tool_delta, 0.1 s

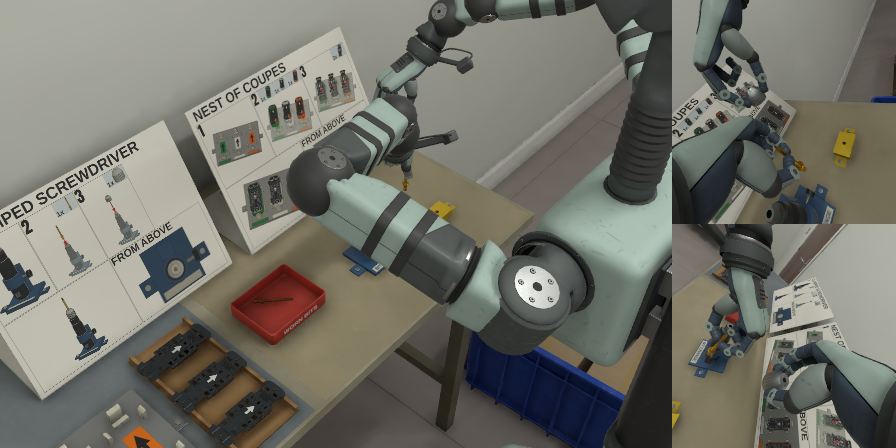R 115 877 1236, -1 100 -8, -94 -4 -35, 21, tips 12 22 104, 20 55 105, 5 55 106, -8 37 47. L 133 936 1146, 26 96 7, 29 -1 -96, 0, tips 14 -30 90, 16 -44 92, 5 -38 54, -8 -35 48. Base. Camera 1114, 0 68 73, 100 -1 0

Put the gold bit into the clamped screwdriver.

R512501497503493491485t501512497i499494498m500493497r500500500 L475516462501500493500t500497499i500503498m500500500r500500500 B500500500
